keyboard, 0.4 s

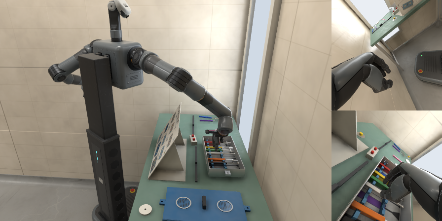R 282 741 1151, -1 100 0, 6 0 100, 20, tips 17 28 124, 25 65 125, 6 65 125, -13 40 63. L -500 745 1687, 0 100 1, -100 0 1, 19, tips 17 -29 123, 25 -65 124, 6 -64 124, -13 -40 67. Base. Camera 810, 0 40 91, 100 1 0

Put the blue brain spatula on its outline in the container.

R> r19 ring 0 0 2
